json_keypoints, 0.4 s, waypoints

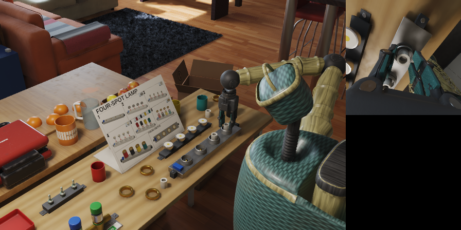R 497 -341 77, 0 0 -100, -98 -20 0, 37. Base. Camera -328 1010 1120, 55 -64 -54, -76 -65 -1
{"arm": {"points": [496.9, -341.0, 196.7, 524.6, -335.4, 76.6, 468.5, -347.0, 76.7]}, "base": [0.0, 0.0, 0.000]}

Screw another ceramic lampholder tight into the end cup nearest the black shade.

{"arm": {"points": [496.7, -341.4, 196.4, 511.3, -317.1, 76.3, 481.7, -366.1, 76.5]}, "base": [0.1, 0.0, 0.001]}
